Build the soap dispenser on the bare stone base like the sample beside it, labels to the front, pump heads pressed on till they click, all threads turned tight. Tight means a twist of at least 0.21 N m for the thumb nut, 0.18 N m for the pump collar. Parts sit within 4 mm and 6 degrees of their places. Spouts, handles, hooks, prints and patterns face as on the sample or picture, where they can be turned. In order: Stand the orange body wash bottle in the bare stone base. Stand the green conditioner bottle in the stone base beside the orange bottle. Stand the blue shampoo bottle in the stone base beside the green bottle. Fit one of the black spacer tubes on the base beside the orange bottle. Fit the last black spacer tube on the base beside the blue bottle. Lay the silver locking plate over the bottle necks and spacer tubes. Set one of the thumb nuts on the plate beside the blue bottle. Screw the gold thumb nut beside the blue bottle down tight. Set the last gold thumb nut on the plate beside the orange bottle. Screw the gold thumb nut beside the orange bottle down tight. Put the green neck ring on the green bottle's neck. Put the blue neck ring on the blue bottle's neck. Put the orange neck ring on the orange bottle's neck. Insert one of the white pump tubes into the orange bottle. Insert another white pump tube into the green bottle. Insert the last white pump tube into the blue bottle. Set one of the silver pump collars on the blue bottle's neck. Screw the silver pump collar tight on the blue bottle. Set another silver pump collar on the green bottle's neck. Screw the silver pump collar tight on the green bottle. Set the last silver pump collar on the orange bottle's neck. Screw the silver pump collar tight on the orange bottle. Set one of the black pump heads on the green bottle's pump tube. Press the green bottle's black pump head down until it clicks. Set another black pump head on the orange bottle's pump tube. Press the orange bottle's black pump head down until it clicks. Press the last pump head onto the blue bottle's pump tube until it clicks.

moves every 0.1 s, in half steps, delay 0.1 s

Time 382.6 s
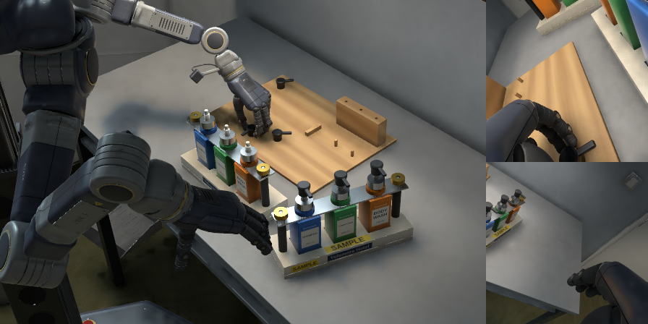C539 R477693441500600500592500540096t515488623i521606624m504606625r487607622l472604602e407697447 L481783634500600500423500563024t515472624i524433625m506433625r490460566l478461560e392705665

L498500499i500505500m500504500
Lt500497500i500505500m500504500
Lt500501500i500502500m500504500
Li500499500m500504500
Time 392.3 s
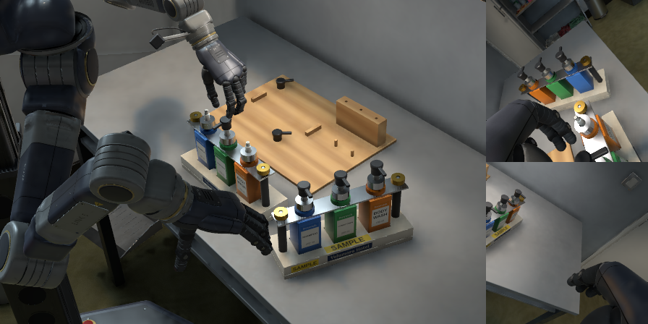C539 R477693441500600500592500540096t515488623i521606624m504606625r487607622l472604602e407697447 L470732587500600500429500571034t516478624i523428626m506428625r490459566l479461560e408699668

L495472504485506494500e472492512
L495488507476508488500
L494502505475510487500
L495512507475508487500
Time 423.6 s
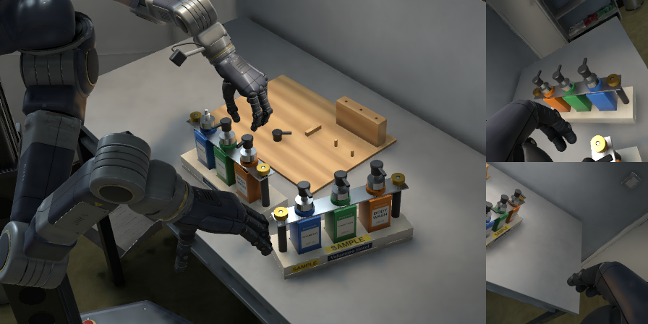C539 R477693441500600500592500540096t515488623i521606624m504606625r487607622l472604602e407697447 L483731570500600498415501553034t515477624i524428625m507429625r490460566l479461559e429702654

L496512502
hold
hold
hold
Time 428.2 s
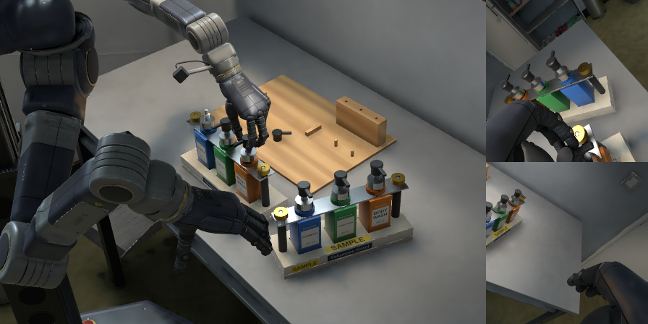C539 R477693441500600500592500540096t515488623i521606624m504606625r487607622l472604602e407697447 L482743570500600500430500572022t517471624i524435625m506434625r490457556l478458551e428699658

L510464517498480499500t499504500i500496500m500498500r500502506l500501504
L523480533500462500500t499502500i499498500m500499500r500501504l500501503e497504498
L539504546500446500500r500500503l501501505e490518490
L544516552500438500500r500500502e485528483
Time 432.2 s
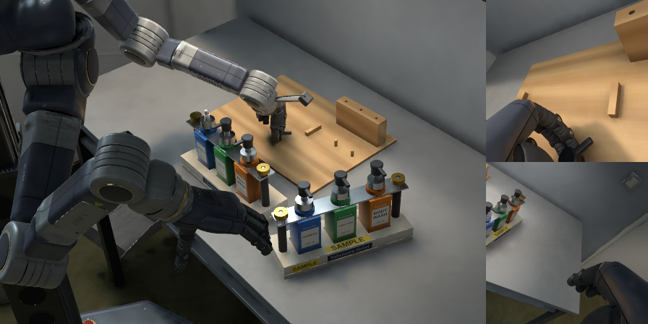C539 R477693441500600500592500540096t515488623i521606624m504606625r487607622l472604602e407697447 L497783628500600501483501402018t515472624i524439625m506438625r490460566l479461560e423718635

L499500502t501490498i499503499m500503499r500500498l500500498
L499486502t501483495i499505498m500505497r500500497l501500497
L497462501500502500500t501483495i499507498m499506497r500500497
L488440496501516498500t501483495i499509497m499508497r500500497l501499497e481500521
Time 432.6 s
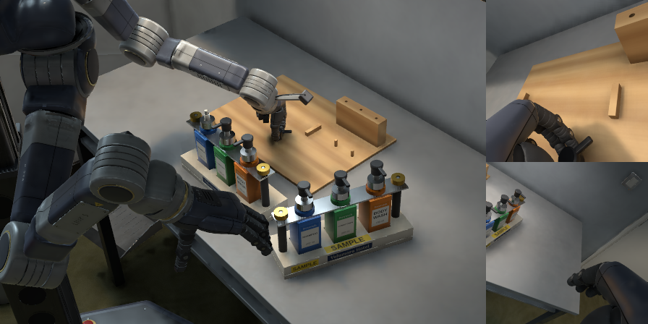C539 R477693441500600500592500540096t515488623i521606624m504606625r487607622l472604602e407697447 L497781628500600501482500402015t516469624i523439625m506439625r490460564l479461557e423718635

L478426490498534499500t501485496r500500497e459504530
L468430483498548499500r500500497l500500498e443510529
L465446480500558500500r500500497l500500498e436510526
L464462478500562500500e434506525
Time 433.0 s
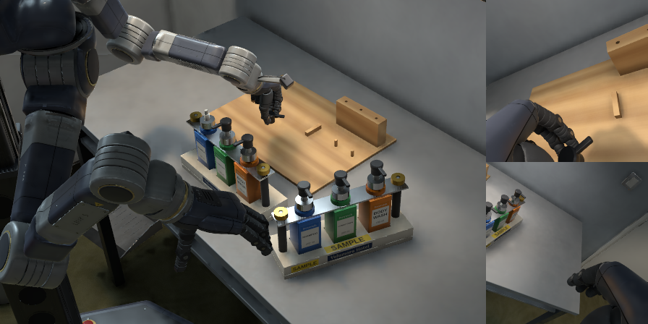C539 R477693441500600500592500540096t515488623i521606624m504606625r487607622l472604602e407698447 L492765624501600500450500413015t515469624i524439625m506439625r490460560l479460554e410719642

L464466478500562500500t501484495r500499498l500499498e437498532
L464466478500560500500e445486540
L466466479500560500500e455472554
L463468479500562500500r500499498l500499499
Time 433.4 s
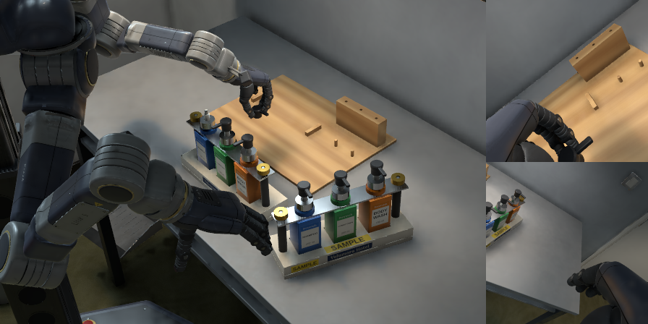C539 R477693441500600500592500540096t515488623i521606624m504606625r487607622l472604602e407697447 L485758619501600500420501440014t515469624i524439625m506439625r490459558l479460552e400718648

L463468479499562502500
L463466479499560502500
L464466478500560500500r499498499l500499499
L464466478500562500500
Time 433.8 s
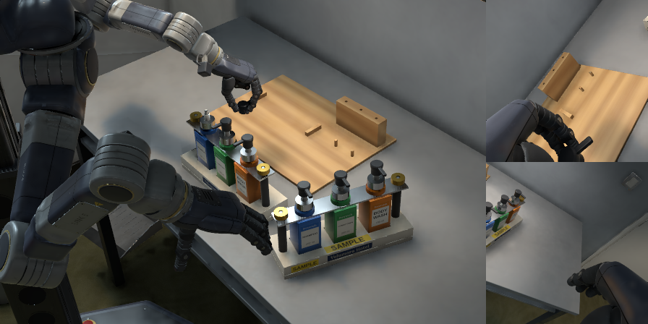C539 R477693441500600500592500540096t515488623i521606624m504606625r487607622l472604602e407697447 L477751614501600500401501484014t515469624i524439625m506439625r490458556l478459551e393708662

L464466478499562502500e499418565
L463466479499560502500e507410561
L464466478498560499500e514404554
L464466478498562499500e523394548
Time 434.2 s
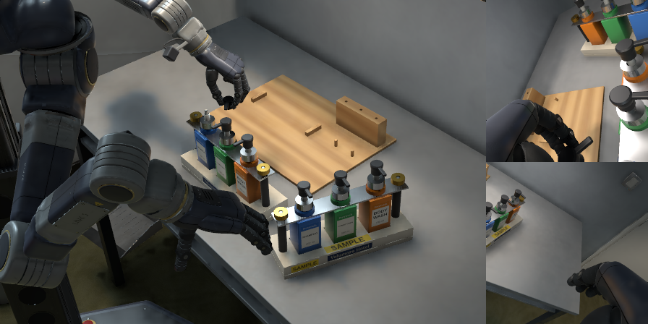C539 R477693442500600500592500540096t515488623i521606624m504606625r487607622l472604602e407698447 L469743608501600500407501536014t515469624i524439625m506439625r490457556l478458551e393686678

L464466478499562502500e534388538
L464466478499562502500e544380528
L465468476500562500500e552380517
L472482481498550499500e545414502
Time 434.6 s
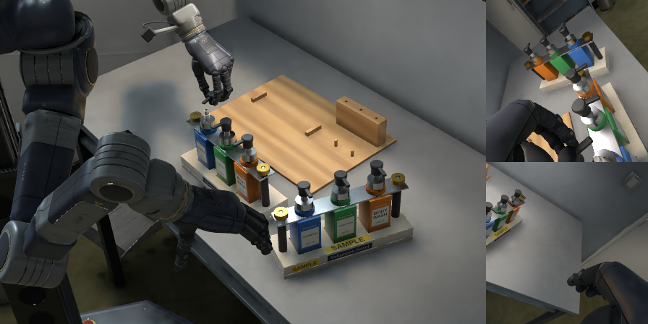C539 R477693442500600500592500540096t515488623i521606624m504606625r487607622l472604602e407698447 L461735603500600500433500575014t515469624i524439625m506439625r490457556l478458551e402660684

L482508487497532501500e531462497
L489520495500516500500
L494512498500506500500
hold
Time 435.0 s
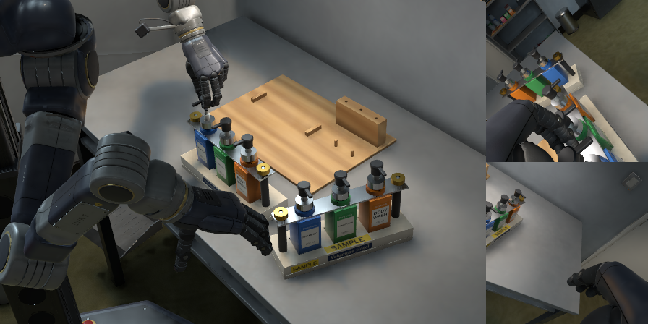C539 R477693441500600500592500540096t515488623i521606624m504606625r487607622l472604602e407698447 L459737602500600500446500584014t515469624i524439625m506439625r490457556l478458551e406656684

hold
hold
L497504501t502481494i498511496m500509496
L496510502t502481493
L496514502t502480493i498512496m500510496
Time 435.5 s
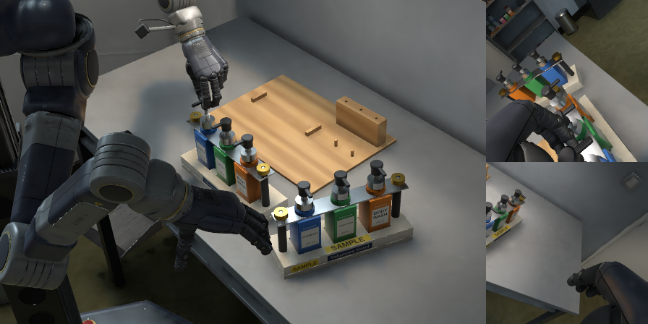C539 R477693441500600500592500540096t515488623i521606624m504606625r487607622l472604602e407698447 L459738602500600499446501584014t515469624i524439625m506439625r490457556l478458551e406656684

L496518502
L497520501
L497518501
L498514503
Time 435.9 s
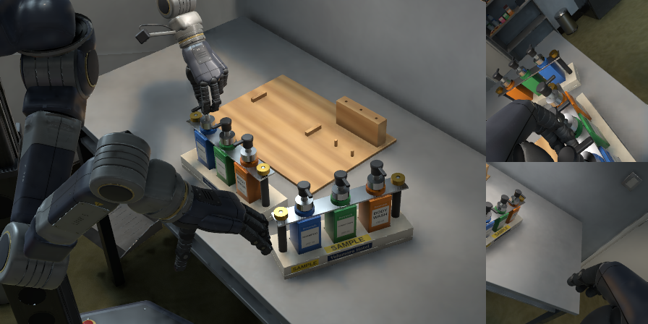C539 R477693441500600500592500540096t515488623i521606624m504606625r487607622l472604602e407698447 L458742601500600499446501584013t515468624i524440625m506441625r490457556l478458551e406660684

L498510503
hold
hold
L498512503t504471488i497516494m500512494
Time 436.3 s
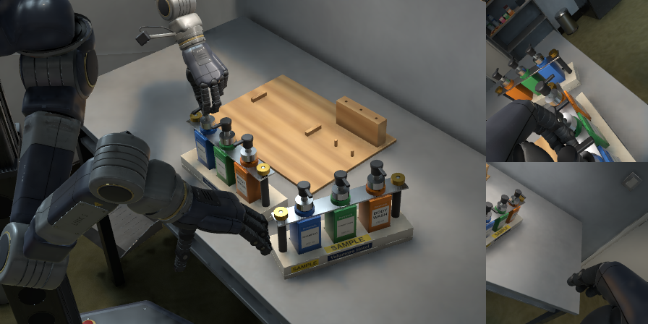C539 R477693441500600500592500540096t515488623i521606624m504606625r487607622l472604602e407698447 L458742601500600499446501584013t515468624i524440625m506441624r490457556l478458551e406660684

L498516503t504469487i497517494m499513494
L498518503i497517493
L496518502t505469486
Lt505469486i496515494m500513494
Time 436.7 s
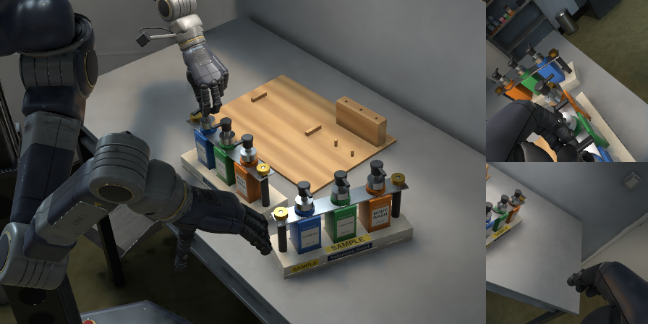C539 R477693441500600500592500540096t515488623i521606624m504606625r487607622l472604602e407698447 L459743601501600499446501584011t514468624i524441625m505442624r490457556l478458551e406660684

Lt504470487
Li497515494
hold
hold
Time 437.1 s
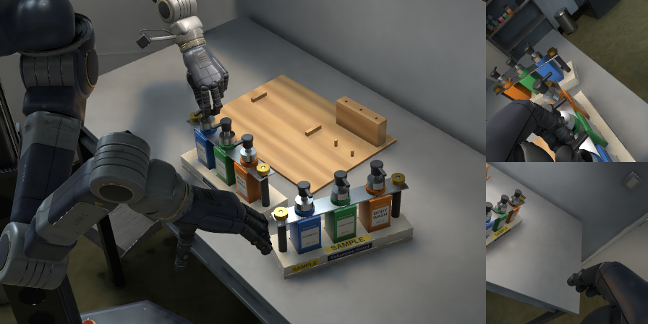C539 R477693441500600500592500540096t515488623i521606624m504606625r487607622l472604602e407698447 L458744602500600499446501584010t516467623i525441625m505442624r490457556l478458551e406661684

L498506503t502472488i496514494
L496504502
L497500501t501474489i497513495m500512495
L497498501
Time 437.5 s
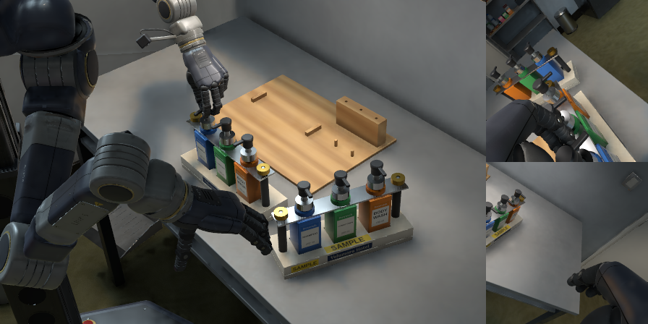C539 R477693441500600500592500540096t515488623i521606624m504606625r487607622l472604602e407698447 L458744602500600499446501584011t516467623i524440625m505442624r490457556l478458551e406661684

L497496501t501474490
L497496501t501475490
L497496501
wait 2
L498500499500510500500
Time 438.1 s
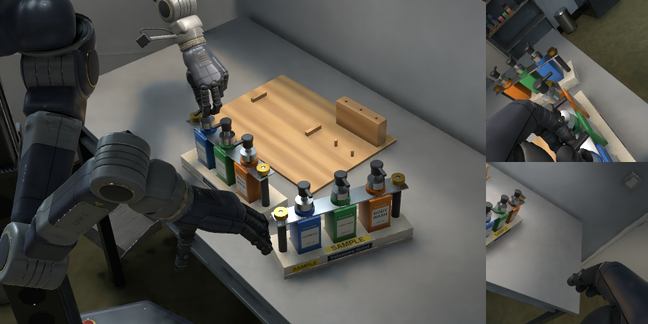C539 R477693441500600500592500540096t515488623i521606624m504606625r487607622l472604602e407698447 L458743602500600499446500584011t516467623i525440625m505441625r490457556l478458551e406661684

L498502499500520500500
L499502502500524500500
L499502502500524500500t499476490i497513495e514494497
L499500502500516500500
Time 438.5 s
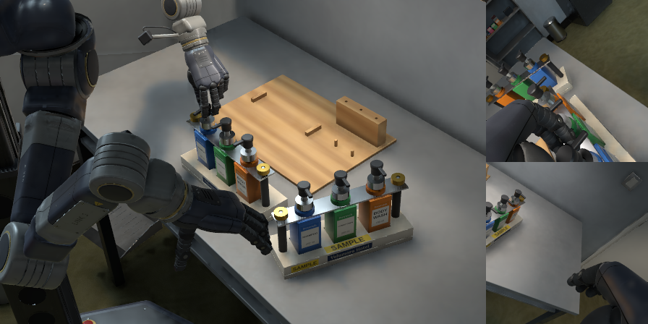C539 R477693441500600500592500540096t515488623i521606624m504606625r487607622l472604602e407698447 L458743602500600499456501590010t516467623i525440625m505442624r490457556l478458551e409658683

hold
L497500501
hold
hold
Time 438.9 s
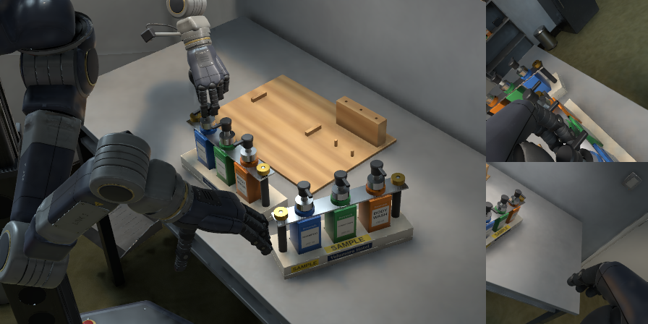C539 R477693441500600500592500540096t515488623i521606624m504606625r487607622l472604602e407698447 L459743602500600499462501593010t516467623i525440625m505442624r490457556l478458551e410658683

hold
L497502501
Lt498476491
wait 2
L498502499e493518500
Le474544502
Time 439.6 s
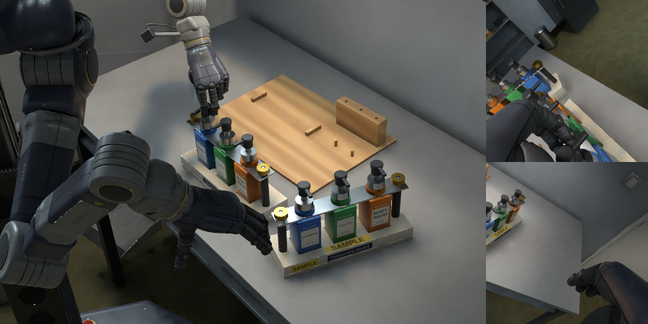C539 R477693441500600500592500540096t515488623i521606624m504606625r487607622l472604602e407698447 L458744602500600499462501593011t515467624i525441625m505442624r490457556l478458551e410658683

Le458566500
Le452576496
Le455578488
Lt498475490i497512496m501512494e458580480
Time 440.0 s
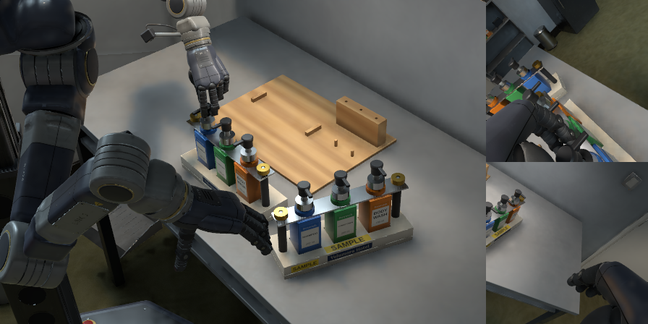C539 R477693441500600500592500540096t515488623i521606624m504606625r487607622l472604602e407698447 L459744602500600499463501593011t515467624i525441625m505442624r490457556l478458551e402670683

Le458580473
Le461578468
Le463576462
Le469572457
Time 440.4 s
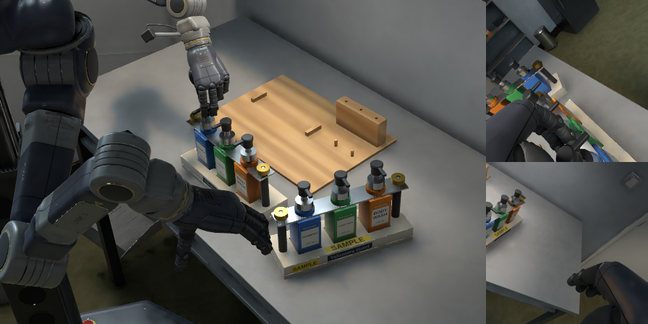C539 R477693441500600500592500540096t515488623i521606624m504606625r487607622l472604602e407698447 L459744602500600499462501593011t515467624i524441625m506441625r490457556l478458551e391691675

L499502502e481548467
Le493520485
hold
hold
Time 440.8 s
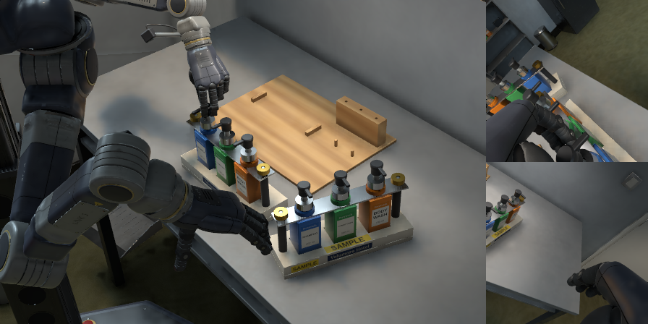C539 R477693441500600500592500540096t515488623i521606624m504606625r487607622l472604602e407697447 L459744602500600499463501593011t514467624i525441625m506441625r490457556l478458551e389697671

Lt499486496i498507498m499507497
L497502501500498500500t500499500i500501500m500501500
Lt500501500i500499500m500499500
L499502502500502500500t500502500i500497500m501497500
Lt500502500i500496500m500496500
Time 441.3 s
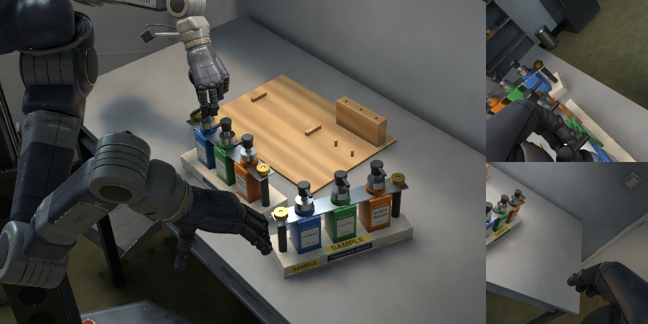C539 R477693441500600500592500540096t515488623i521606624m504606625r487607622l472604602e407697447 L459744602500600499462501592015t515470624i525439625m506440625r490457556l478458551e388697671

L499498502t500506500i500492500m500492500r500501502l500501501
L499478502t500508500i499491500m500490500r500502504l500501503
L503456502t500502500i499497500m500496500r500503505l500501504
L520440506t500508500i499492500m500491501r500501506l501502506
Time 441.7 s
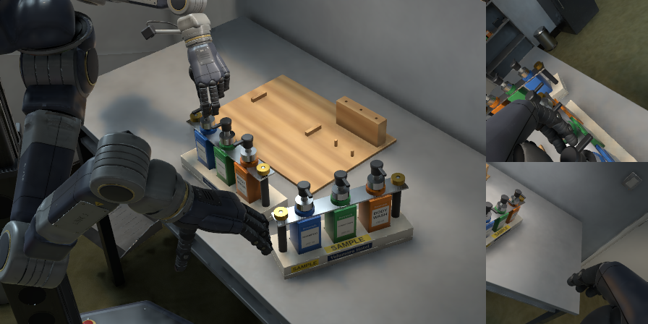C539 R477693441500600500592500540096t515488623i521606624m504606625r487607622l472604602e407697447 L459741602500600499463501593031t514476624i524430625m506431625r490459559l478459553e389697671

L538428509500502500500t501515500i500485500m500485501
L548424511t501522500i500477500m500478500r500500504l500500502
L552424512500502500500t500525500i500475500m500475500l500500502
L552426512500504500500t500522498i500482499m500478499r500500502e566454514
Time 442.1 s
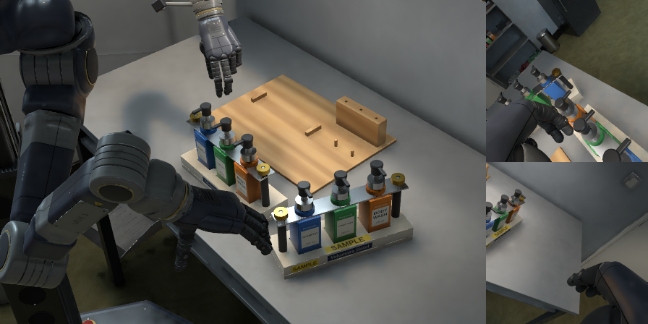C539 R477693441500600500592500540096t515488623i521606624m504606625r487607622l472604602e407697447 L468725604500600499464501593068t515494625i524411626m506412626r490460564l478460558e400691675

L548436511i500488498e559454509
L533472508
L515506506m500498500
L503514502t500501500
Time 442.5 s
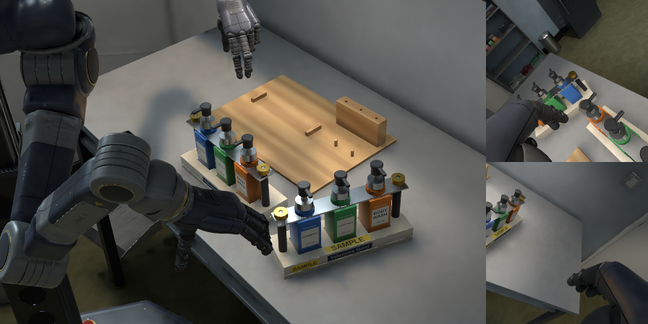C539 R477693441500600500592500540096t515488623i521606624m504606625r487607622l472604602e407697447 L477715606499600499465501594096t515512623i524394624m506394625r490459566l478460559e412683676

L499506502
hold
hold
hold
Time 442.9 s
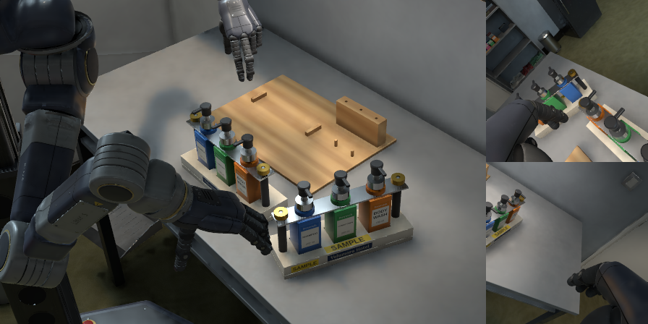C539 R477693441500600500592500540096t515488623i521606624m504606625r487607622l472604602e407697447 L478717606499600499465501594096t515512623i524394624m506393625r490459566l478460559e412684676

hold
hold
hold
hold
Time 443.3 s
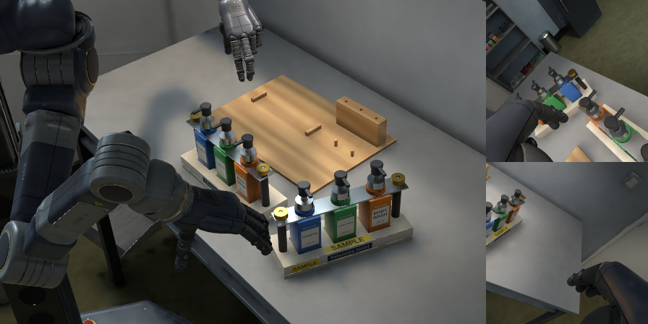C539 R477693441500600500592500540096t515488623i521606624m504606625r487607622l472604602e407697447 L478717606500600499465501594096t515512623i524394624m506393625r490459566l478460559e412684676

hold
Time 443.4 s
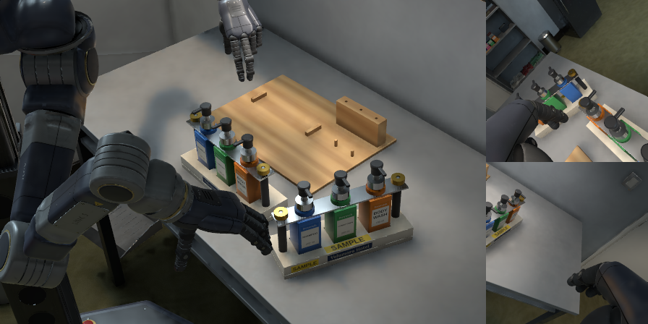C539 R477693441500600500592500540096t515488623i521606624m504606625r487607622l472604602e407697447 L478717606500600499465501594096t515512623i524394624m506393625r490459566l478460559e412684676

hold
hold
hold
hold
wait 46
done
